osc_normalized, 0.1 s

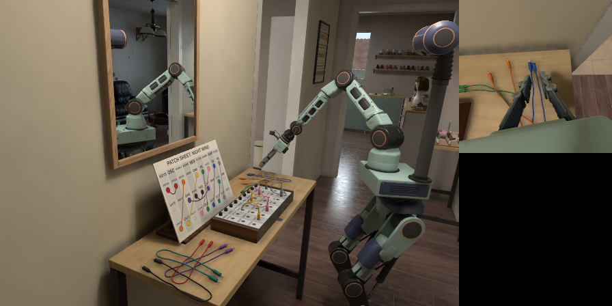R 578 -303 882, 60 -9 -80, -14 -99 0, 24. Base. Camera 622 1502 1450, 8 -96 -28, -99 -9 3

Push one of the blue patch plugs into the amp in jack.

[0.013, -0.001, -0.012, 0.001, -0.017, -0.001, 0.66, 0.000, 0.000, 0.000]
